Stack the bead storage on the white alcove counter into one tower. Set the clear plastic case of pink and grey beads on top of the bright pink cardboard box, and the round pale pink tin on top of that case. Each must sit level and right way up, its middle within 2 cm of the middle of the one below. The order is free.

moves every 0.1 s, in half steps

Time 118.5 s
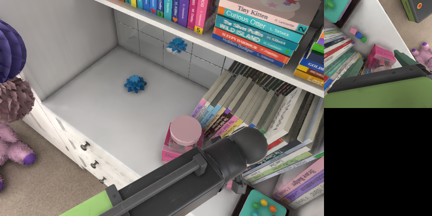C552 R532663323486594531409500458110e520600289

hold
hold
hold
hold
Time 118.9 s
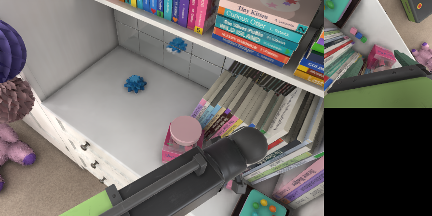C552 R532663323486594531409500458110e520600289

hold
hold
hold
hold
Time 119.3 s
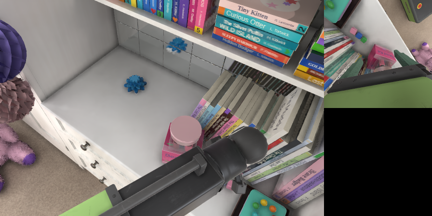C552 R532663323486594531409500458110e520600289

done
